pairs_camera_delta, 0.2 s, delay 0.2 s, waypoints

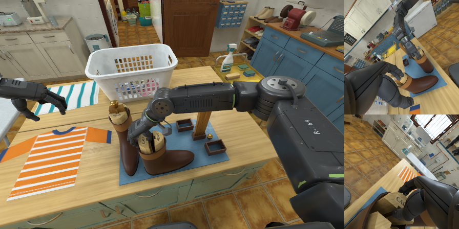R -115 105 521, 1 66 75, -97 18 -15, 30, tips 11 14 104, 21 56 106, 6 57 105, -9 35 47, -18 35 43. L -354 -2 399, 0 67 74, -89 34 -32, 52, tips 13 -7 105, 20 -72 105, 6 -72 105, -8 -34 55, -18 -33 50. Base. Head -6 48. Camera 716, 0 -67 -74

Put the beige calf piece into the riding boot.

R: position x=-2 y=-9 z=-11 grip=+19 thumb thumb_x=+1 thumb_y=-8 thumb_z=+0 index index_x=+0 index_y=+12 index_z=+0 middle middle_x=+0 middle_y=+11 middle_z=+0 ring ring_x=+0 ring_y=-1 ring_z=+3 little little_x=+0 little_y=-1 little_z=+3 | L: position x=+0 y=+0 z=+0 rotation rx=+0.0 ry=+0.2 rz=+0.2 grip=+1 thumb thumb_x=+0 thumb_y=+0 thumb_z=+0 index index_x=+0 index_y=+0 index_z=+0 middle middle_x=+0 middle_y=+0 middle_z=+0 ring ring_x=+0 ring_y=+0 ring_z=+0 little little_x=+0 little_y=+0 little_z=+0 | base forward=+0 left=+1 turn_left=+0.0 | head pan=+1.0 tilt=-0.4
